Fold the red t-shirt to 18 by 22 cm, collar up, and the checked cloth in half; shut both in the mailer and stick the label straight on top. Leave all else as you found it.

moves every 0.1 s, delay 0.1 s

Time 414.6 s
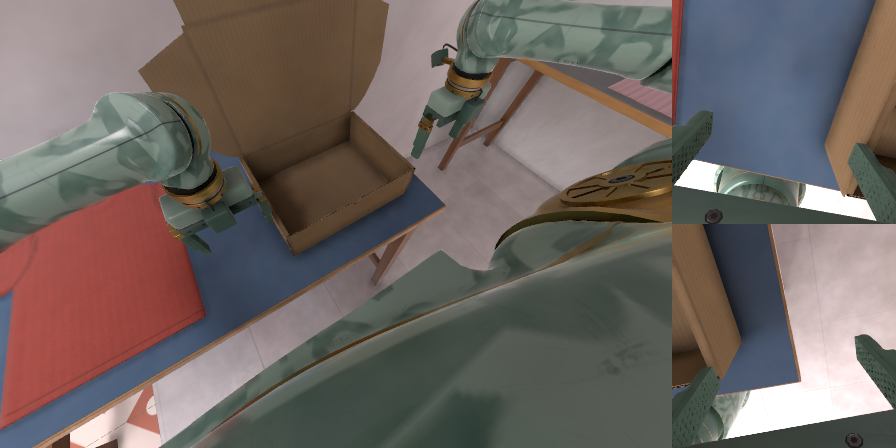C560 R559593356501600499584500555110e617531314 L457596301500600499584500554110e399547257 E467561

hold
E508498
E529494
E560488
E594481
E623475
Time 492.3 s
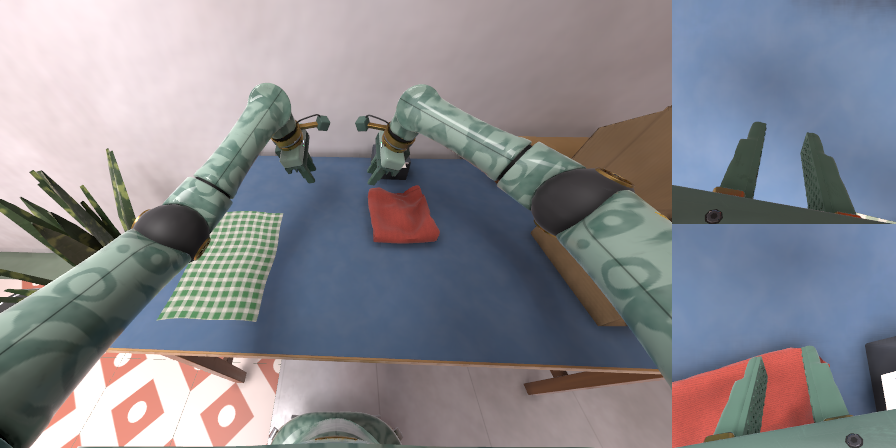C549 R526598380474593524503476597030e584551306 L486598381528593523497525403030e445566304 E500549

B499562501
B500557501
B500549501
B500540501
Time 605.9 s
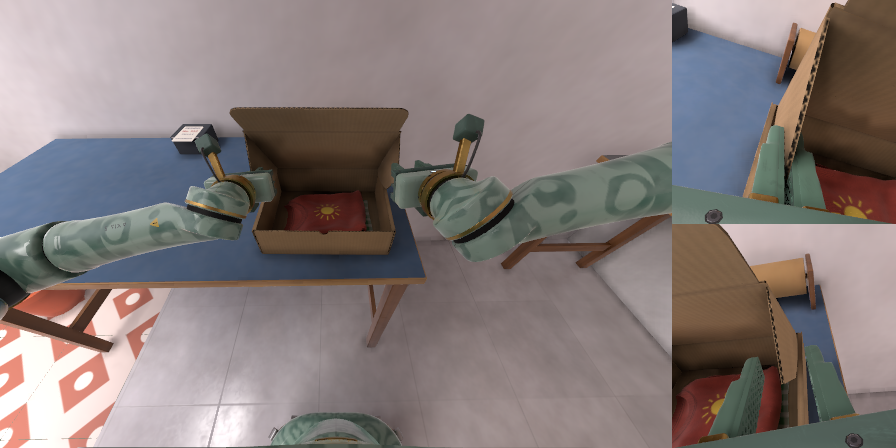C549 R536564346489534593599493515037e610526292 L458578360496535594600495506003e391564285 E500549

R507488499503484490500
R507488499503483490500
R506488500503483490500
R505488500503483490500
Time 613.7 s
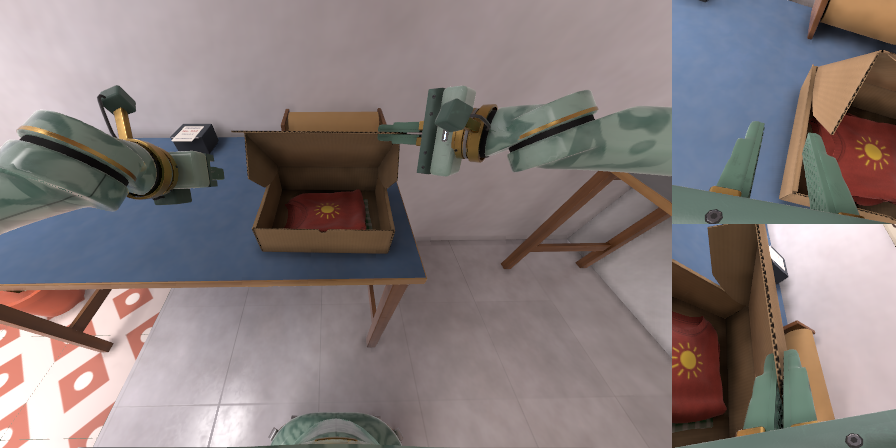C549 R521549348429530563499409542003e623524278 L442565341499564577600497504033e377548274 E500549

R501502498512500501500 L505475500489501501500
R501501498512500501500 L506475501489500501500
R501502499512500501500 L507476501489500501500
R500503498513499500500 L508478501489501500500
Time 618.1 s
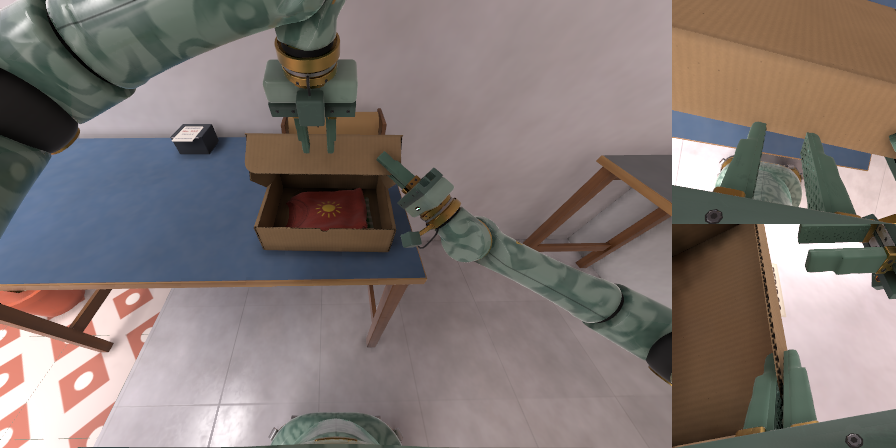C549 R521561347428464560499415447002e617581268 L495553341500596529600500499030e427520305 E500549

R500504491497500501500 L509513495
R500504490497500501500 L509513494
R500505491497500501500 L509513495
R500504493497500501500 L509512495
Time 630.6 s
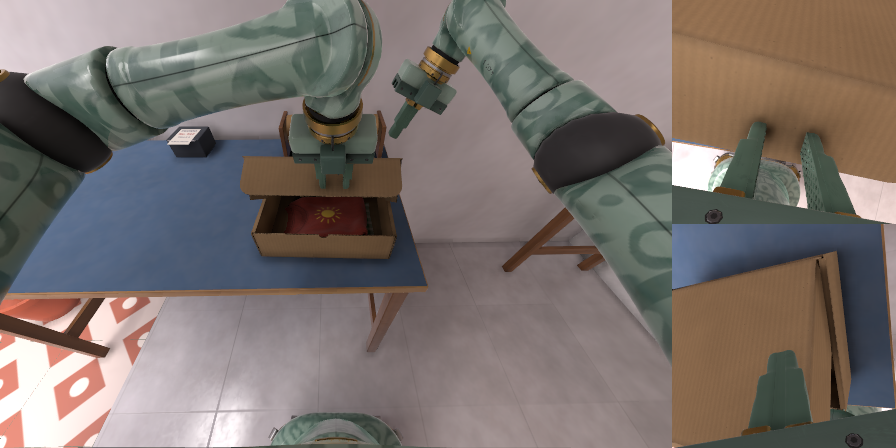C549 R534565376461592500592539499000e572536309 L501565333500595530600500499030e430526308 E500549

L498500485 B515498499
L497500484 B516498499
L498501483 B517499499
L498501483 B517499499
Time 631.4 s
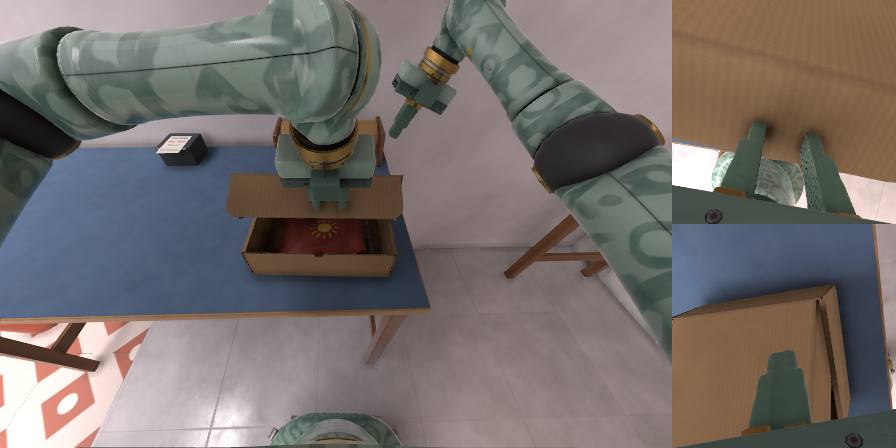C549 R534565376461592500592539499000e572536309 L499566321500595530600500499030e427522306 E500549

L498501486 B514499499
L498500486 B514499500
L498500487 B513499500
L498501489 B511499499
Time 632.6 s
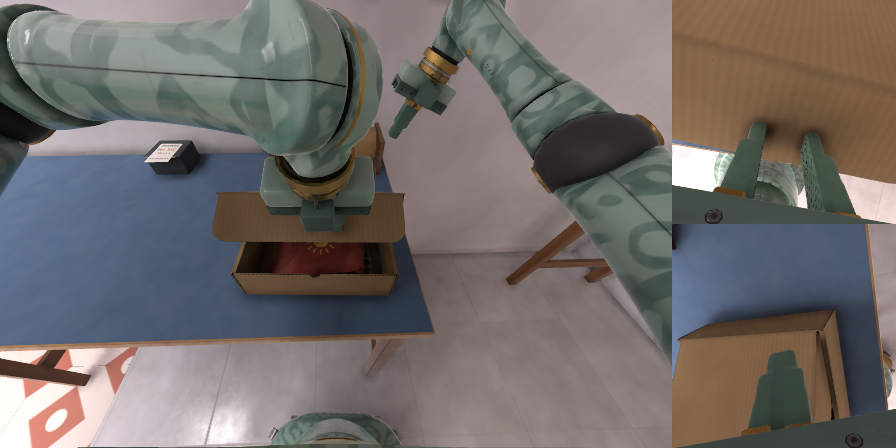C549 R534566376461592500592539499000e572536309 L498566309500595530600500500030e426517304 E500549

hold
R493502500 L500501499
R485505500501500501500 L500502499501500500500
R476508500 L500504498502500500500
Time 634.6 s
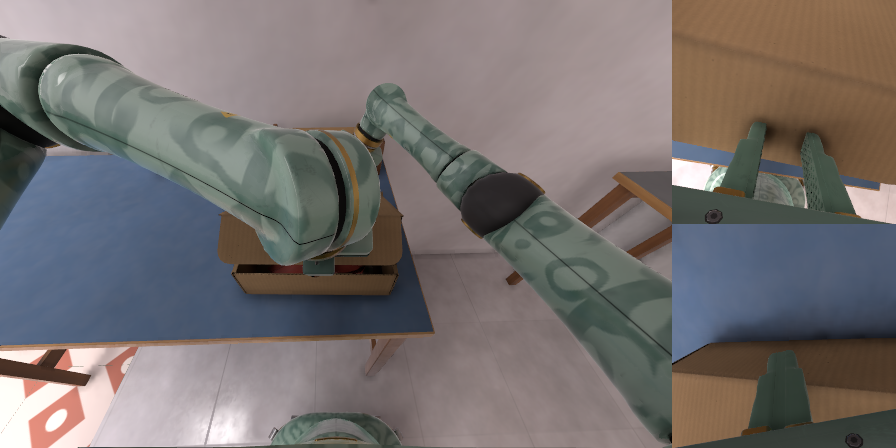C549 R503600375457590504590543501000e557555308 L498575305500590544600500500030e430518305 E500549

R501516498 L500503499501500500500
R500509499
hold
hold
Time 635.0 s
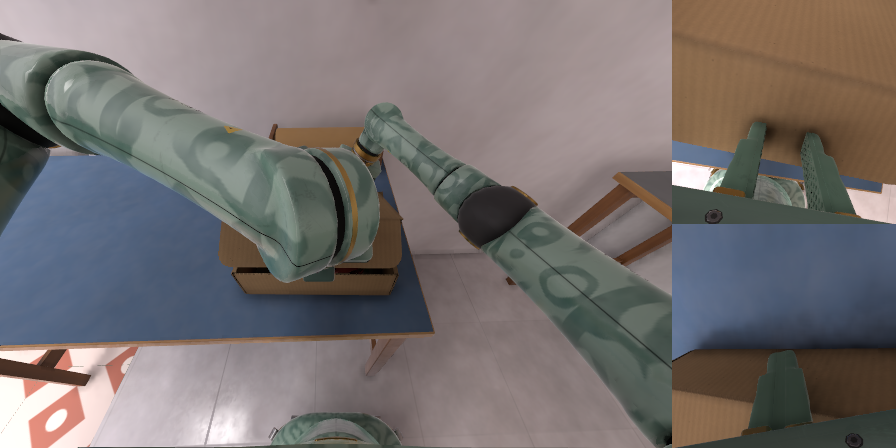C549 R503607374457590504590543501000e558559307 L498576304500589545600500500030e430518306 E500549

R500499499
hold
hold
R500500498 L500501500
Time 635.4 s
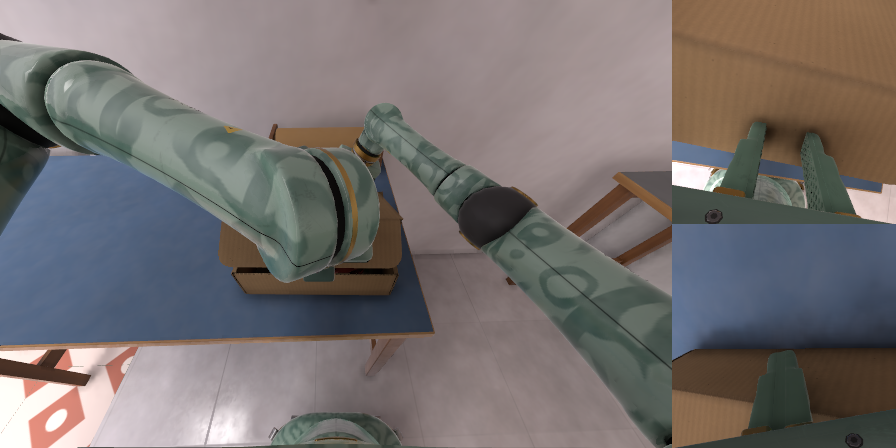C549 R503607374457590504590543501000e558559307 L498576304500589545600500500030e430518306 E500549

R500499497 L500501500500501500500
R500499496 L500502500
R500499496 L500502501e498507502
L500504501
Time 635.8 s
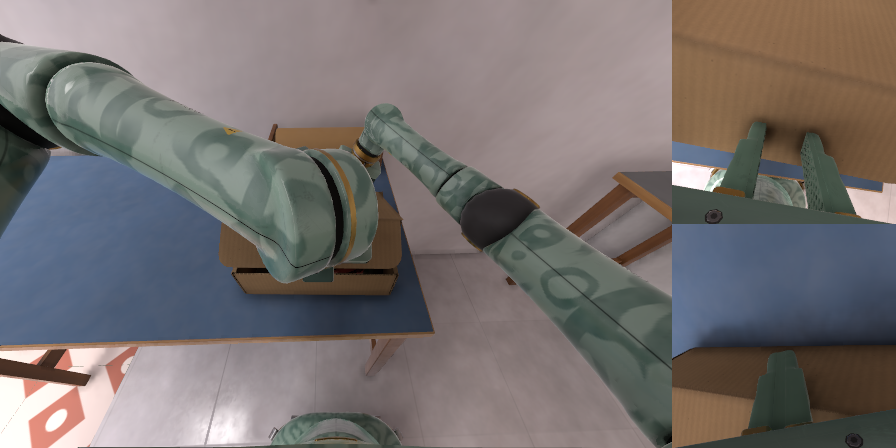C549 R503607373457590504590543501000e559560307 L498576304501589545600500499030e430518306 E500549

L500504502499500500500
R500500500 L500505502
L500505502
L500506502499500500500
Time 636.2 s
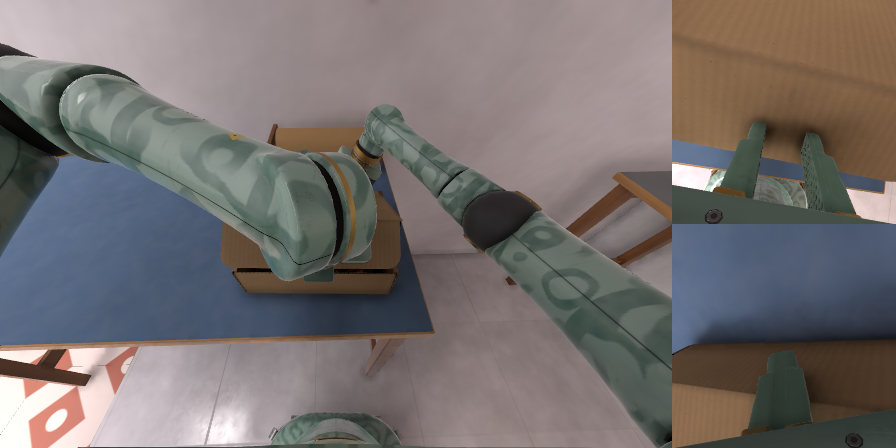C549 R503607373457590504590543501000e560561307 L498578305500590544600500499030e430521306 E500549

L500506503
L500506503
L500506504499500500500
L500506504
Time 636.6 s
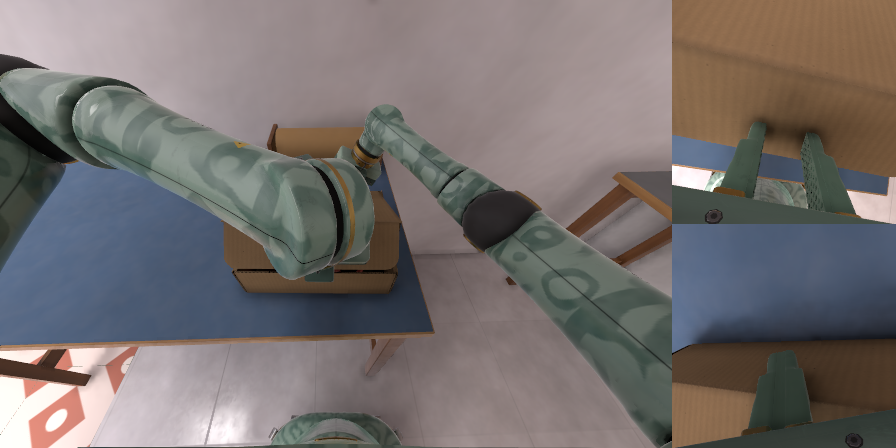C549 R503607373457590504590543501000e560560307 L498580306500590544600500499030e430523307 E500549

L500506504
L500505504499500500500
L500505505
L500504505
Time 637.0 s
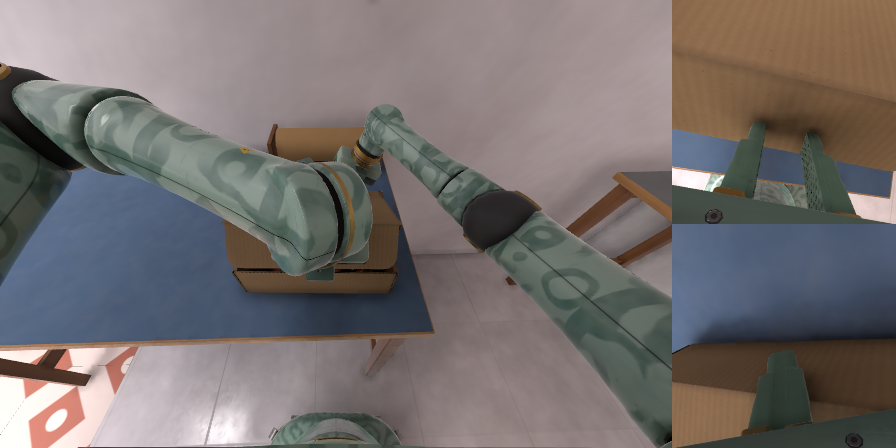C549 R503607373457590504590543501000e560560307 L498582307500591542600500499030e429526307 E500549

L500504505
L500504504499499500500
L500504504
L500503504
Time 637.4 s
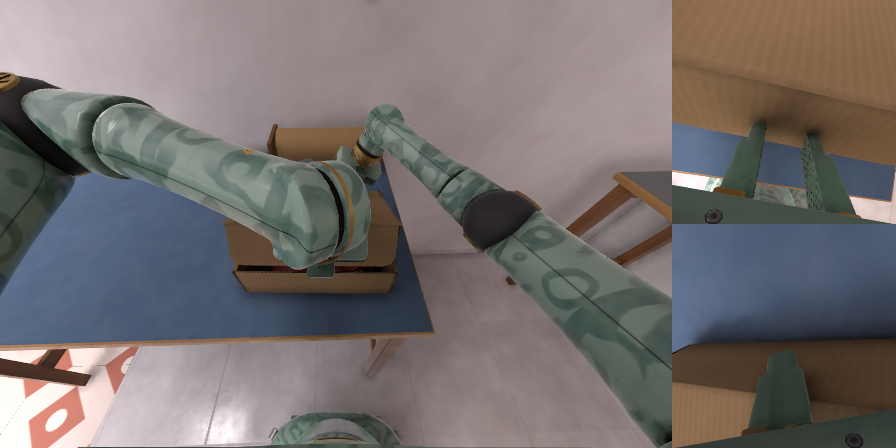C549 R503607373457590504590543501000e560560307 L498584308500591541600500499030e428527307 E500549

L500502504
L500502503
hold
hold
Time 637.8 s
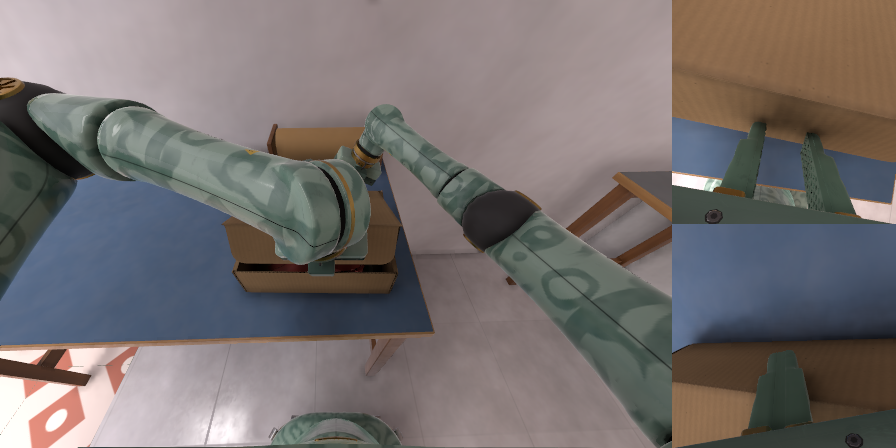C549 R503607373457590504590543501000e560560307 L498584309500591540600500500030e428528307 E500549

hold
L500501502500500500500
L500503503
L500504504500500500500
L499506504499500500500
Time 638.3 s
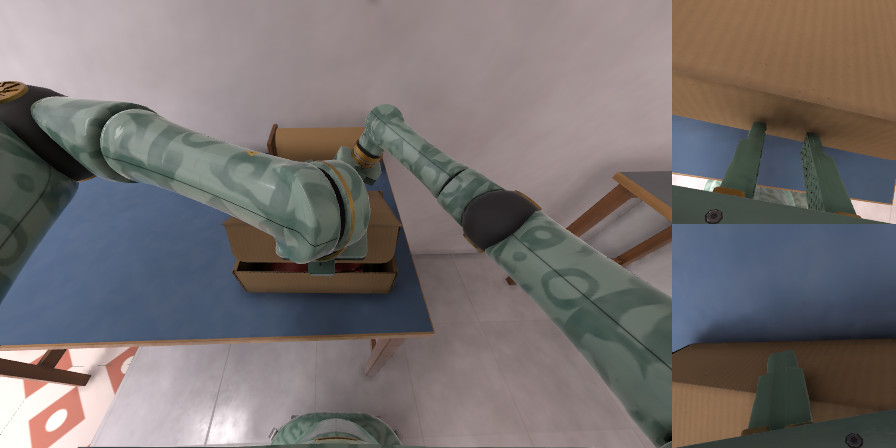C549 R503607373457590504590543501000e560560307 L498585310500592540600500499030e428529307 E500549

L499506503
L500506502
L500506502e500509501
L500506501499500500500
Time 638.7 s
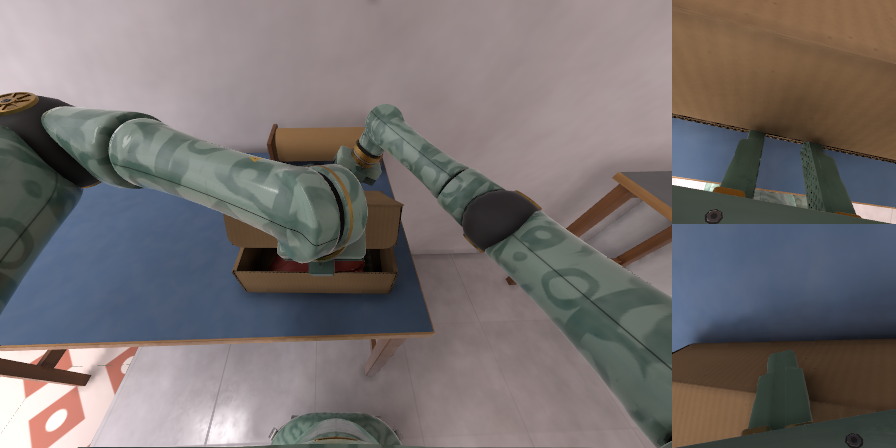C549 R503607373457590504590543501000e560560307 L498588310500592539600500499030e427531308 E500549

L500506500
L500505500
L500505498
L500506498499500500500
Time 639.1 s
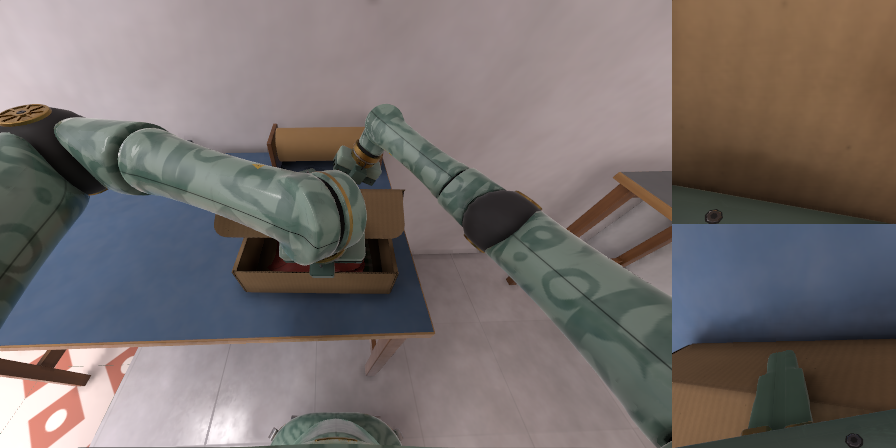C549 R503607373457590504590543501000e560560307 L498590311500592538600500499030e427534308 E500549

L500506499
L500506499
L500506498
L500506498499500500500
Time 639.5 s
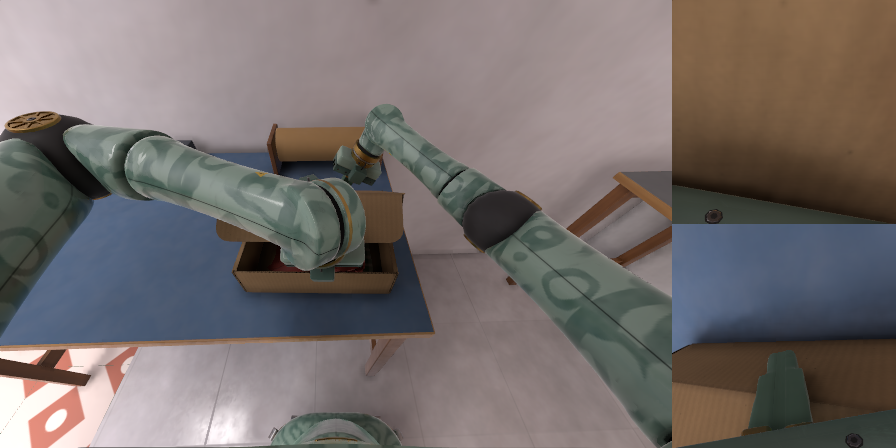C549 R503607373457590504590543501000e560560306 L498592310500593538600500499030e427536308 E500549

L500506499
L500506499
L500506499499500500500
L500506498
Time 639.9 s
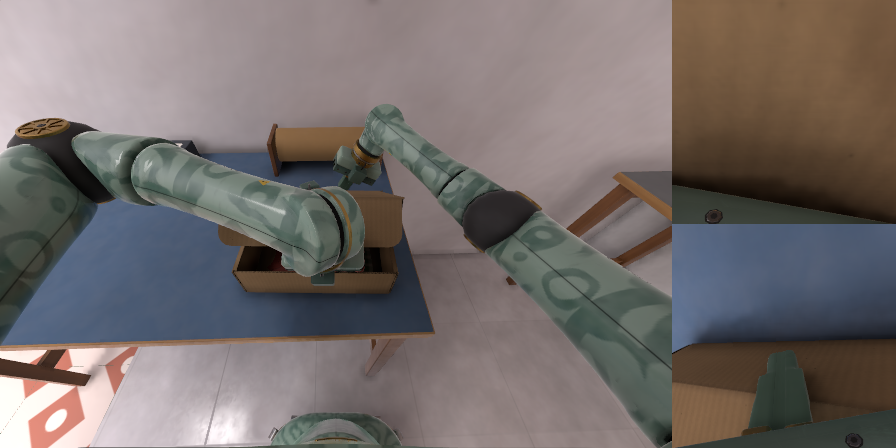C549 R503607373457590504590543501000e560560307 L498595310500593537600500499030e428537308 E500549

L500506498
L500506498499500500500
L500507499498500500500
L500507499
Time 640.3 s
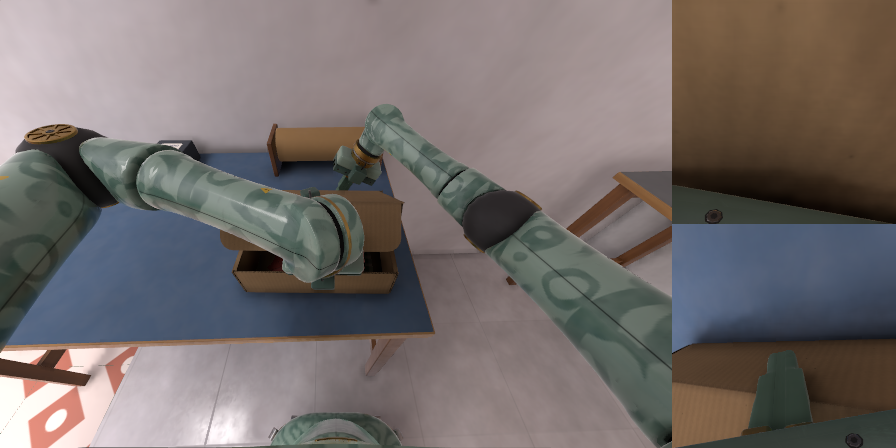C549 R503607373457590504590543501000e560560307 L498597309500593536600500499030e428539308 E500549

L500506499498500500500
L500504499
hold
hold
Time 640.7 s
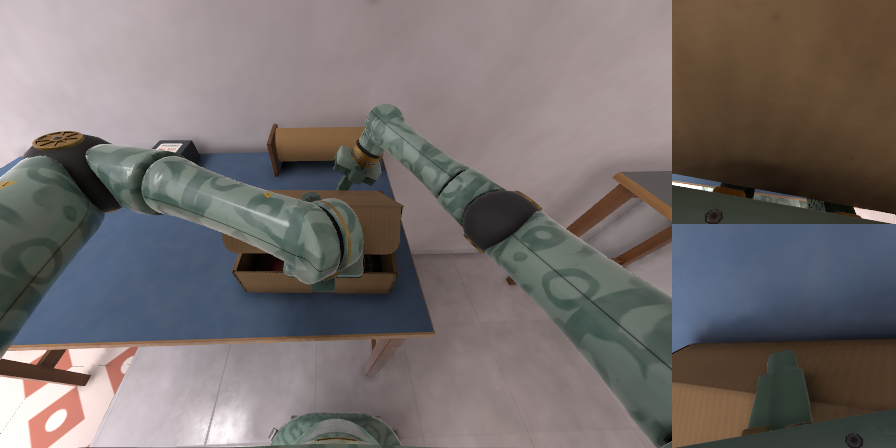C549 R503607373457590504590543501000e560560307 L498599309500594535600500499030e428541308 E500549

L500496494e500500500
L500492489
L499487484
L500484482
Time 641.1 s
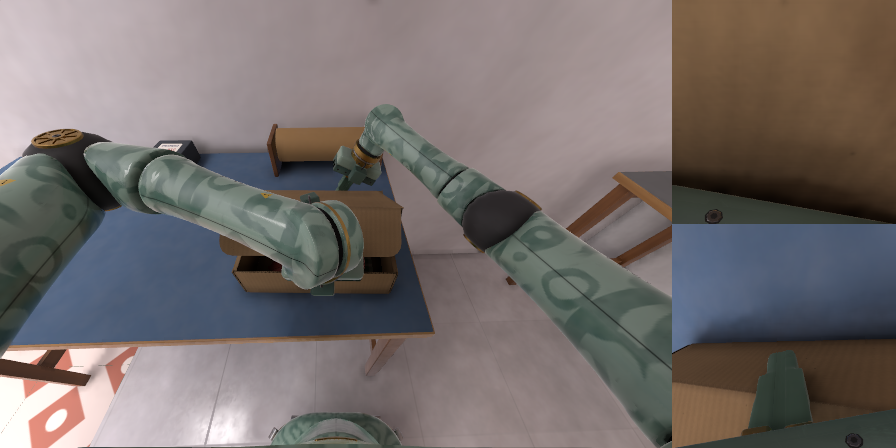C549 R503607373457590504590543501000e560560307 L498597306500594535600500499030e428540308 E500549

L500481484499501500500
L501480489499503501503
L501479493499507502500
L501480494498510502500e497491499
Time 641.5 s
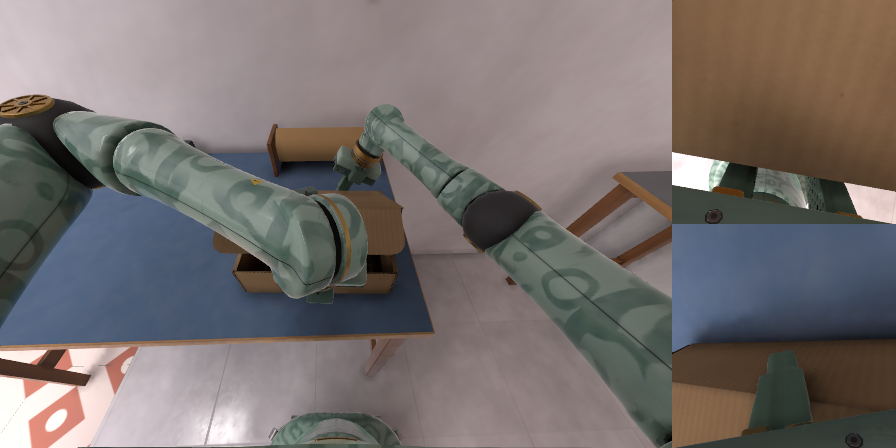C549 R503607373457590504590543501000e560560307 L498589300501594534600501496033e430532308 E500549

L501479495497514502500e495496498
L501480496497516503500
L501481497497518504500
L501482497497518504503
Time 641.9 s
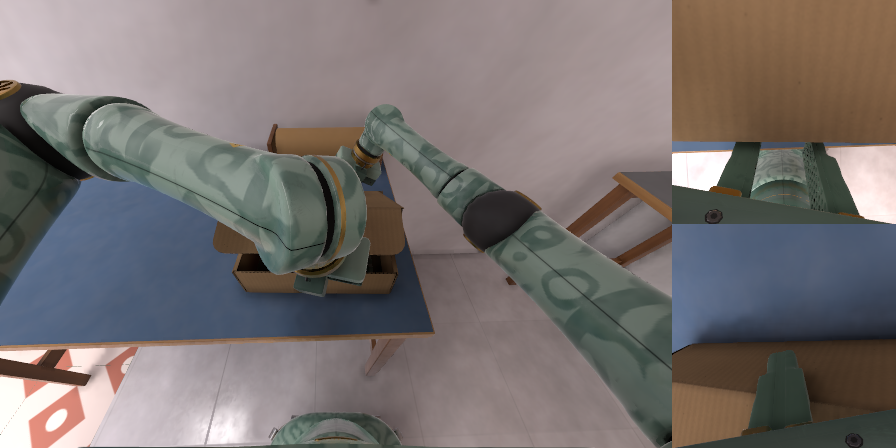C549 R503608373457590504590543501000e560560307 L499581299504595530597504476033e428529307 E500549

L501481498497518503500
L501481499497516503500
L501480500497515503500e499497499
L501479500498515503504e499498500
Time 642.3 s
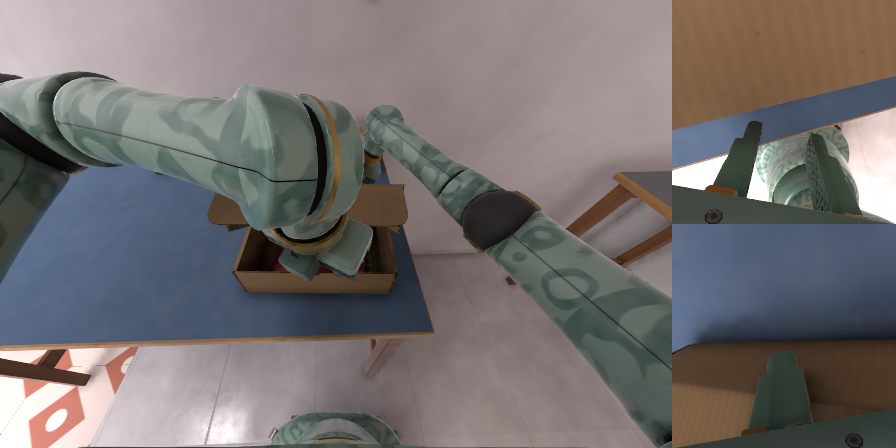C549 R503608373457590504590543501000e560561307 L499573298506597524588506452036e426527307 E500549

L501478502497514502500
L501478503497514503503
L501477505497514503500
L501478505497514503500
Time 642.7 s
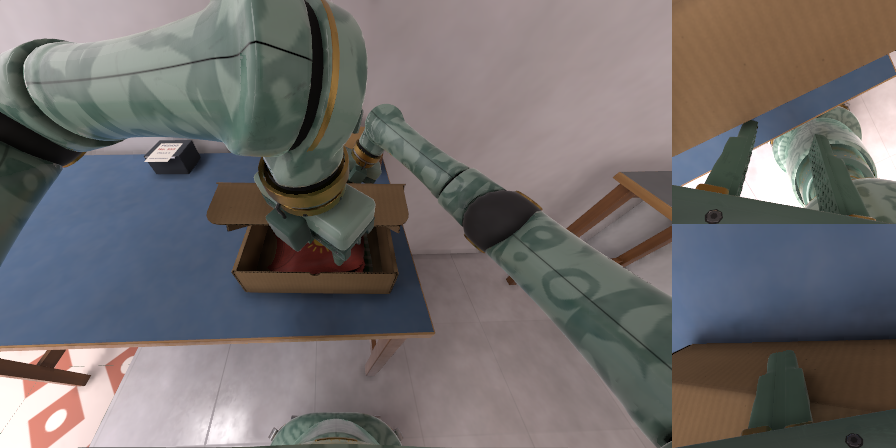C549 R503607373457590504590543501000e560560306 L499564299507598518575507435043e426524306 E500549

L501479507497514502500
L501480507498514502505
L501483508498514503500
L501485509498514503500e505500501
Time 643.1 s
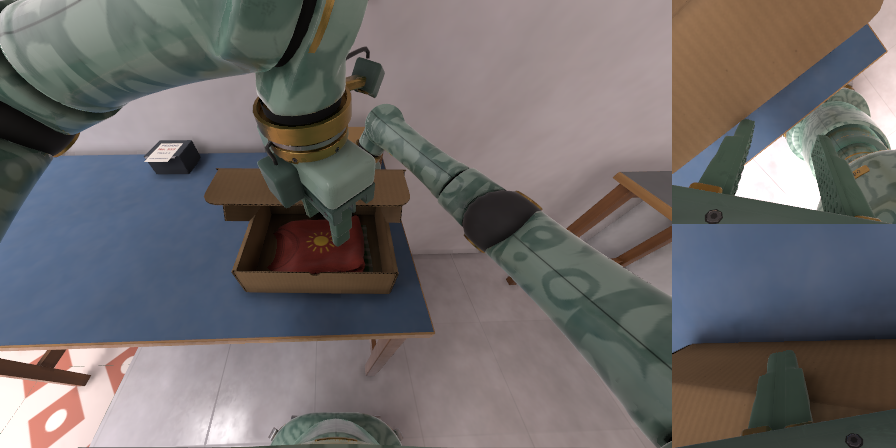C549 R503607373457590504590543501000e560560306 L500555302507599512560506420047e426521305 E500549

L501489511499514503503e505504502
L501493513500514502509e503499500
L502497515501514502500e502498500
L502500517501515502510e501499500
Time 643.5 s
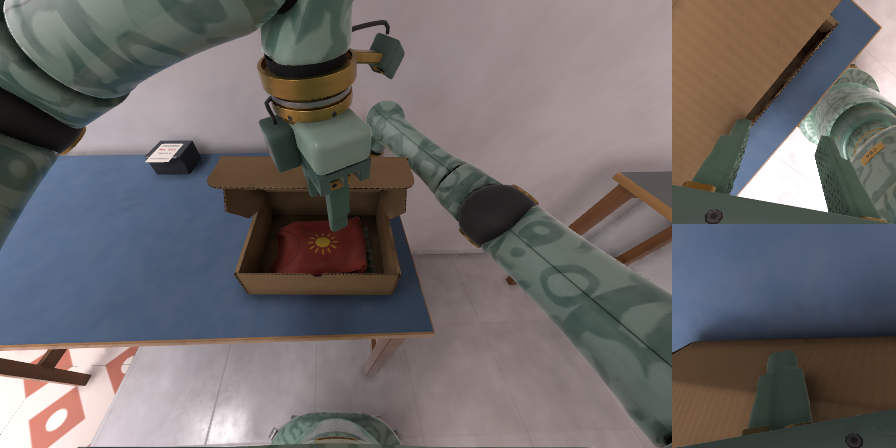C549 R503607372456590499590544500000e558558307 L500552305506600508543504410053e428521306 E500549

L501502520502515503500
L501501524503515503511
L502503525503515503500e506504502
L502505523501515503506e504502501
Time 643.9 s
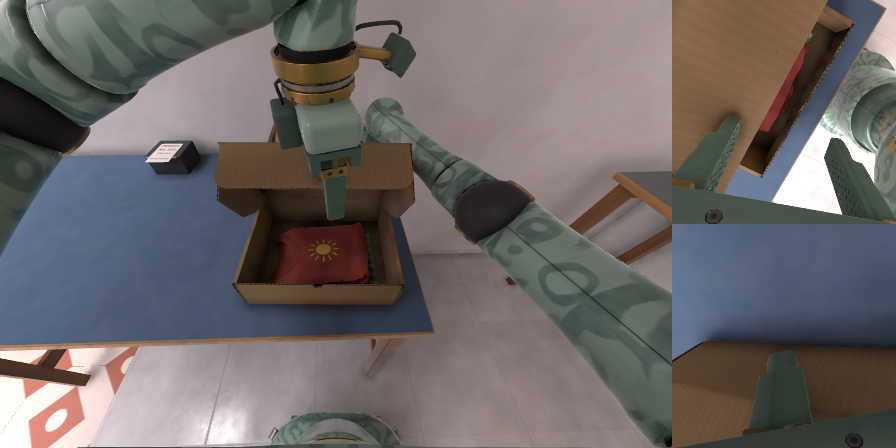C549 R503606371456590496590544501000e556557308 L500552313503600507523506403069e429521306 E500549

R500504506508503500500 L501507523501513503500e504506502
R499504504 L500508522502512502505e504506502
L501508520502510502500e504506502
L502505515502507501500e503503501
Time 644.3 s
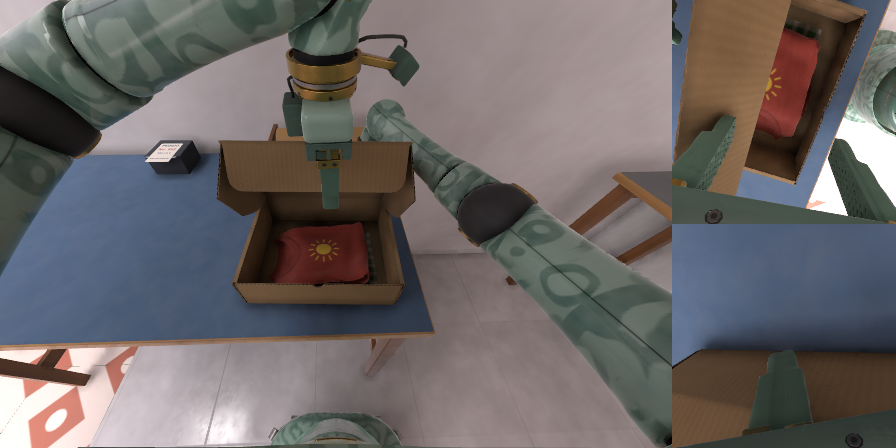C549 R503606372457590498590543500000e557558307 L500555321501600506504506400076e431522307 E500549

L502503509502504501500
L501502505
L501502504501501500500
hold
